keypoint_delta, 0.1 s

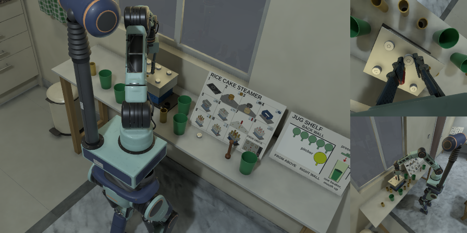R -69 1110 1519, 0 100 -1, -99 0 -16, 27. Base. Camera 1308, 4 69 72, 100 -6 0

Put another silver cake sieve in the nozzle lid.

R494514504473499497527499505
